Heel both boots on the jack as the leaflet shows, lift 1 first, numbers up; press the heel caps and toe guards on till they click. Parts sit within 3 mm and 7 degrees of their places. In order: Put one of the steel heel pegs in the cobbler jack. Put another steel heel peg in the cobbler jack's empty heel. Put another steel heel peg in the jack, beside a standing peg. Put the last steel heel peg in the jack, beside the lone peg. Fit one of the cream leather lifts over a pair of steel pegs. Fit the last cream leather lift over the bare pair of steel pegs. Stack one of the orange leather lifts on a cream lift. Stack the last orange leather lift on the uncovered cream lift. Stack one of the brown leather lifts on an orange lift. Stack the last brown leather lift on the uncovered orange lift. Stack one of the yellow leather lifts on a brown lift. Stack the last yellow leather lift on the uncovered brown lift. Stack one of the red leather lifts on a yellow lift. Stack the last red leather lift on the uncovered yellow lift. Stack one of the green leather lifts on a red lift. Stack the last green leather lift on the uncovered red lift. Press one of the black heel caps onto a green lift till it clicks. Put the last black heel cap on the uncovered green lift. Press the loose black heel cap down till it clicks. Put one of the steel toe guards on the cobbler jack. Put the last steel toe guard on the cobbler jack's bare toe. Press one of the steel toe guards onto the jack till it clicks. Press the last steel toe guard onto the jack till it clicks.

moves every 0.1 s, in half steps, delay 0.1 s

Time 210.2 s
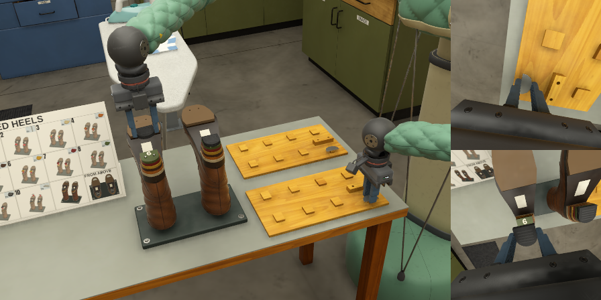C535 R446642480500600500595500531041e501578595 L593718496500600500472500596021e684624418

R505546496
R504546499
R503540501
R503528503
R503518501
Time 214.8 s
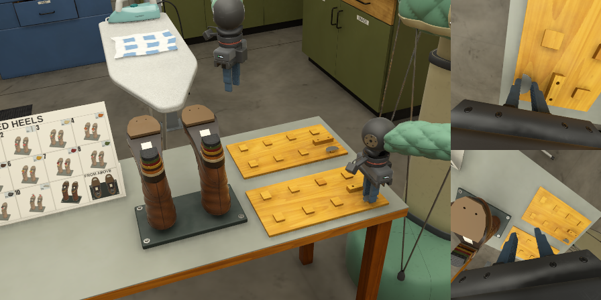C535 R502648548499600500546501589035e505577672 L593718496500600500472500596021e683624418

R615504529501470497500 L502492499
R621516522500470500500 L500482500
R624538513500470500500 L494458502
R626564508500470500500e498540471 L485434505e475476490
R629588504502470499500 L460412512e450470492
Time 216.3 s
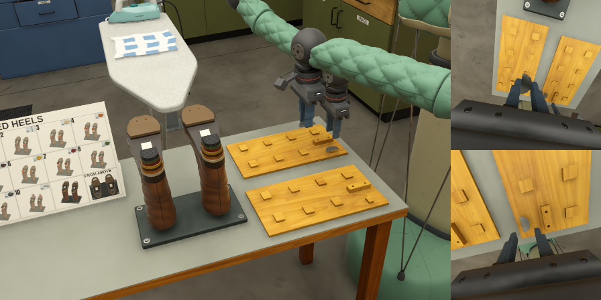C535 R578704561500600500473500596035e513612661 L545658511500600500472500596021e639605424

Re495494493 L397404533
L399428532500498500500
L402452534
L401476532
L403490531
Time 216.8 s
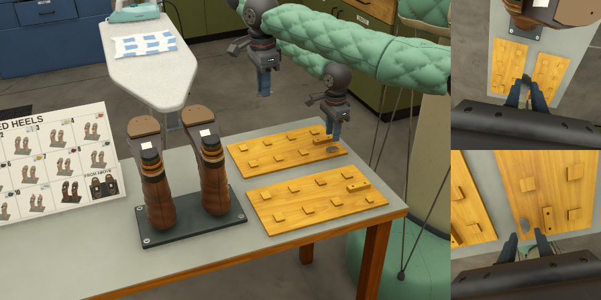C535 R579706561500600499471501596035e513612660 L517639520501600500472500596021e615594437

L401496532
L401498532
R502498499 L401500532
L401498532
L410498528
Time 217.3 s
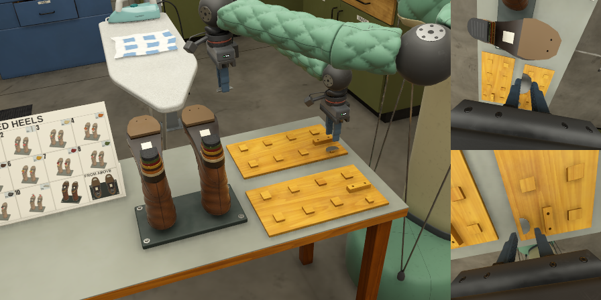C535 R578706561500600499471501596035e513612660 L491639528502600501472500596021e597590455

L423498523
L446498515499498504500
L470498506
L491498499499500503500
hold
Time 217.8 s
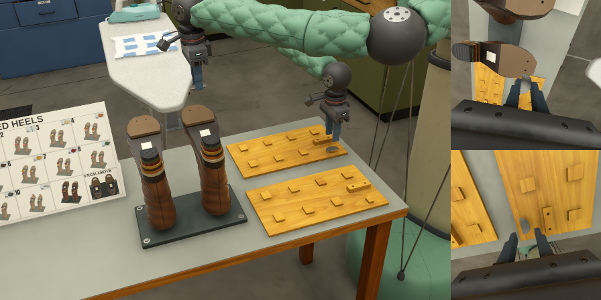C535 R578706561500600499471501596035e513612660 L475639533500600500471500596021e586585470

hold
L503498501
hold
hold
hold
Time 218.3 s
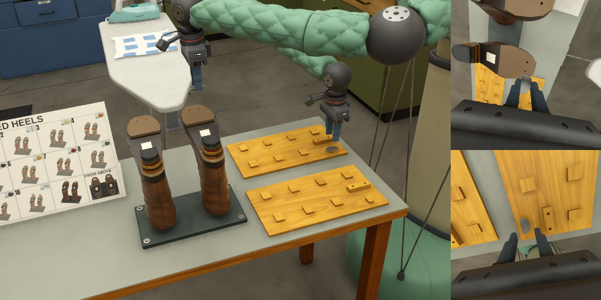C535 R578706561500600499471501596035e513612660 L475639533500600500471500596021e586585471

hold
R504498499 L506494498
R505498496 L508494497
hold
hold
hold
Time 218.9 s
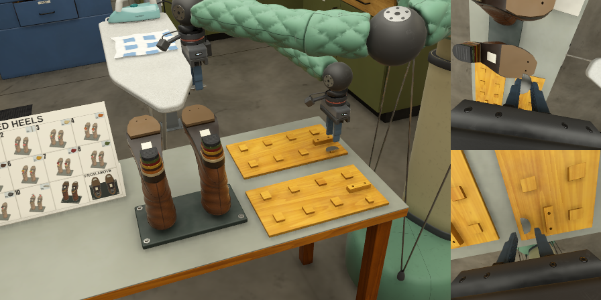C535 R579706560500600499471501596035e513613659 L475639533500600500471500596021e586585470

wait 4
R502498499
hold
R502500499 L499502498
R503506501 L495510498
R503516501 L488524496
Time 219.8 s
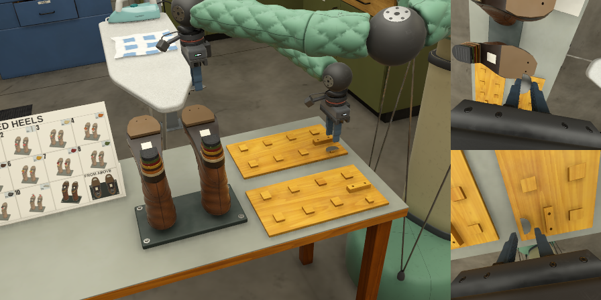C535 R579707560500600499471501596035e513613659 L475640532500600500471500596021e586585471

R503526501 L483538495
R502534499 L485546495
R502536499 L492546495
R502532499 L499536496
R504524501 L504526499
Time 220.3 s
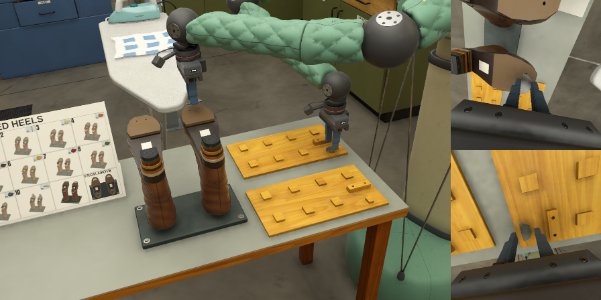C535 R578715560500600499471501596035e515616659 L471651531500600500471500596021e585589475

R504512501 L504514501
L504510501
R502498499 L503504501
R502498499 L504502501
hold
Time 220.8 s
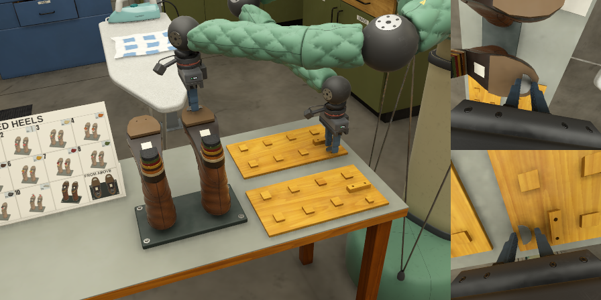C535 R579718560500600499471501596035e516617658 L471655531500600500471500596021e585591476

L504498499
R504498499502500499475
hold
hold
R503496501
